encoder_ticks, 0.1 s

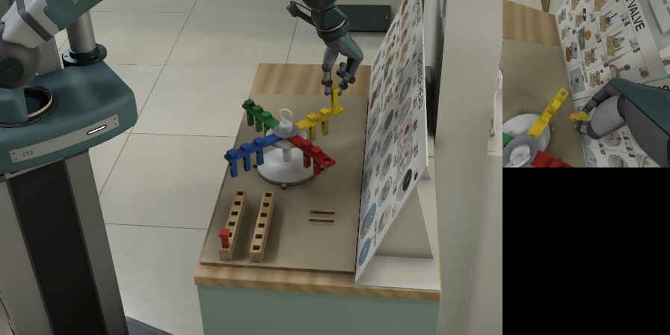R joints -77 51 75 37 -12, 194 619 194, 5 -34 -94, 5 94 -34, 5, tips 15 31 124, 16 59 125, 7 45 63. Torso joints 734. Base. Camera 1385 -233 1061, -71 38 -59, 51 86 -6
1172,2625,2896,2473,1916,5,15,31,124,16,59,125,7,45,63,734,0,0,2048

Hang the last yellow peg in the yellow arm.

1146,2682,2797,2510,1914,0,16,39,121,17,50,122,7,45,62,734,0,0,2048
